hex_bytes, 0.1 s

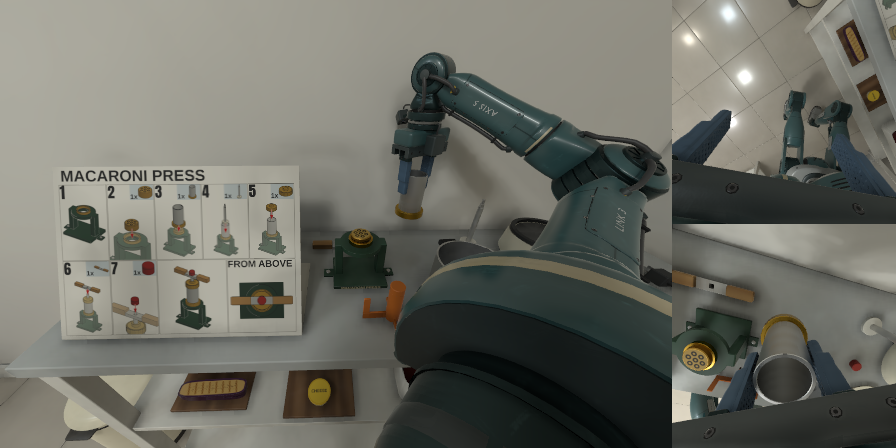R 174 196 477, 1 100 0, 87 -1 49, 51. L -394 75 -68, 0 100 0, 71 0 71, 110. Base. Head -45 32. Camera 386, 0 53 85, 100 0 0

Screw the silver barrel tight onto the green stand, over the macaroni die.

80E6C17CE7FD7F76C2A12800800800800800800000800800800800800
